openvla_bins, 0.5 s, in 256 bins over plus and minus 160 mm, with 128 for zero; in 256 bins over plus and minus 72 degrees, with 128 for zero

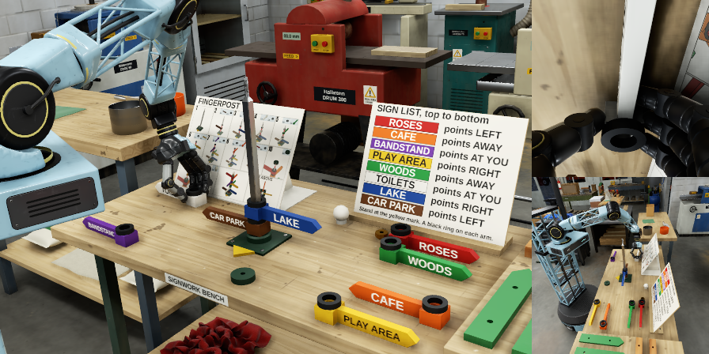R -224 46 1833, 33 94 11, 67 -31 68, 38, tips 0 -27 173, 30 21 175, 0 34 178, -30 33 178. Base. Camera 711, -7 -93 -36

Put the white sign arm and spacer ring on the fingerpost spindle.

129 107 116 128 124 127 39 128 128 128 128 128 128 128 128 128 128 128 128 128 128 128
